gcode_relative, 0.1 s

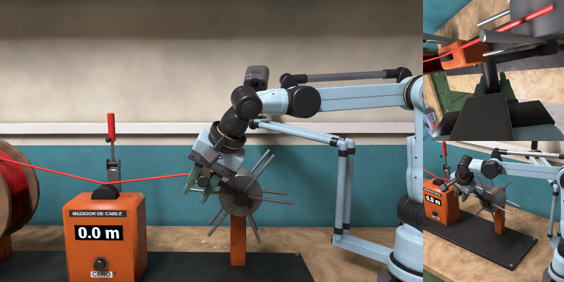R 343 -328 247, 9 -53 -84, -63 63 -46, 28. Camera 739 136 440, -68 -72 -15, -73 69 -1

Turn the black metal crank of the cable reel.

G91 G1 X-13.2 Y12.9 Z9.4 A0.6 B0.7 C0.0 S26.0
